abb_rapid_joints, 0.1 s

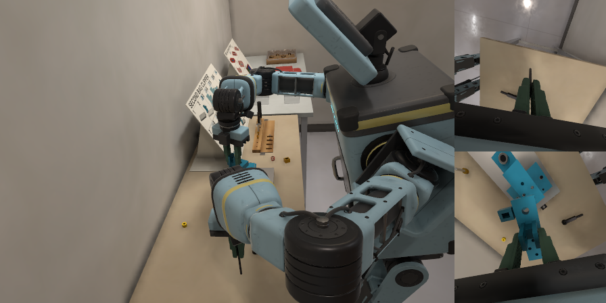R joints 101 25 -80 105 -89 100 16, 421 -75 266, 1 0 -100, -89 45 -1, 27. L joints 129 58 -121 125 -82 76 -28, 367 271 220, 0 0 -100, 100 0 0, 5. Torso joints 500. Base. Camera 243 826 851, 18 -84 -52, -98 -15 -11
T_ROB_R: MoveAbsJ [100.6,25.3,-79.5,104.7,-89.2,99.9,16.0], vmax, fine, tool0;
T_ROB_R: g_MoveTo 27.1;
T_ROB_L: MoveAbsJ [129.5,58.2,-121.5,125.2,-82.3,75.8,-28.3], vmax, fine, tool0;
T_ROB_L: g_MoveTo 4.5;
Set_torso [499.8];
Set_base [0.0,0.0,0.0];

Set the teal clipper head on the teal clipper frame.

T_ROB_R: MoveAbsJ [100.4,34.5,-77.3,112.7,-86.5,101.4,0.1], vmax, fine, tool0;
T_ROB_R: g_MoveTo 0.4;
T_ROB_L: g_MoveTo 0.3;
